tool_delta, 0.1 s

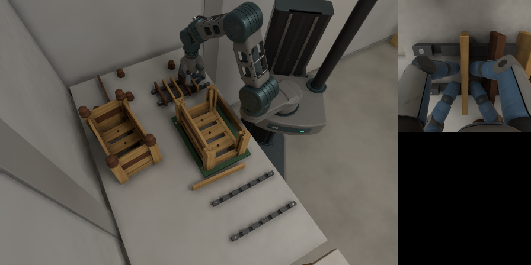R -27 941 860, 0 100 0, -95 0 30, 28, tips 0 -23 158, 23 0 157, 0 23 157, -24 0 158. Base. Camera 979, 1 86 51, 100 -1 0

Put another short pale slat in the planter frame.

R500500500500500500490t500506500i496500500m500495500r506500500 B500500500
